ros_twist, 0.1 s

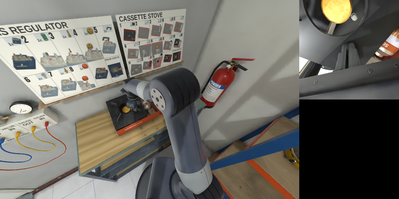R 403 364 925, 1 -1 -100, 100 -4 1, 3. Base. Camera 18 173 1497, 65 15 -75, 23 -97 0

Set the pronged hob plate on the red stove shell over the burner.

twist: {linear: {x: 0.001, y: -0.003, z: -0.023}, angular: {x: 0.00, y: 0.00, z: 0.00}}
gripper: {position: 0.000}
cmd_vel: {linear: {x: 0.000, y: 0.000}, angular: {z: 0.00}}
